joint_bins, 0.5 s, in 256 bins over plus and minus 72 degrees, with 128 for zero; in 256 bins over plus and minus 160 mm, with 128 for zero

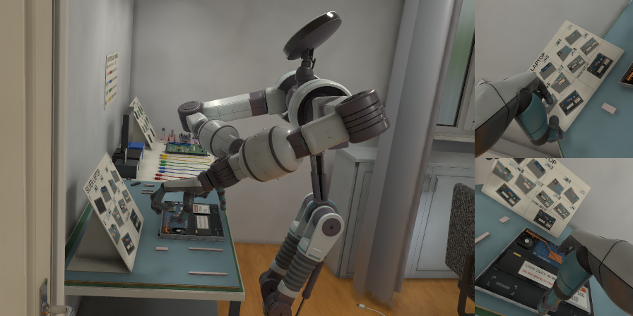R joints 86 13 -106 130 32 -106 119, 412 127 98, 3 0 -100, 100 -5 3, 85, tips 21 -13 152, 21 130 153, 8 54 95. L joints 5 101 -24 128 3 -29 76, 559 456 167, 37 17 -91, -90 33 -30, 16, tips 24 -32 133, 26 -84 135, 9 -54 93. Torso joints 544. Base. Camera 535 1868 751, -13 -96 -25, -99 10 11

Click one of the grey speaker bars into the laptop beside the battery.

129 134 126 132 124 130 127 149 127 138 129 128 122 129 128 128 128 128 128 128 128 128 128 128 37 128 128 128 128 128 128 128 128 128 128 128 128 128
